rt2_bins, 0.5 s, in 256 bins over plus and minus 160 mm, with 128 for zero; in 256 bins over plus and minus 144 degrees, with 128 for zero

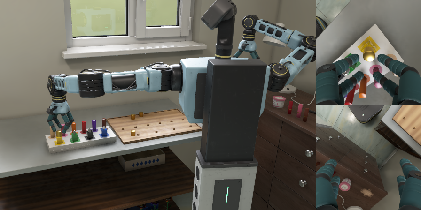R 422 -239 1121, 0 0 -100, 57 82 0, 112, tips 19 -66 131, 19 66 131, -19 66 131, -19 -66 131. L 244 665 876, -1 0 -100, 39 92 0, 32, tips 19 24 130, 19 -24 131, -19 -17 129, -19 17 129. Base. Camera -1201 407 1552, 92 -12 -36, -11 -99 3

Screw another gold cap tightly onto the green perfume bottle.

0 128 128 128 128 128 128 0 128 128 128 128 128 128 128 128 128 128 128 128 182 76 146 128 128 166 174 128 129 129 128 128 128 128 125 129 128 132 128 128 128 128
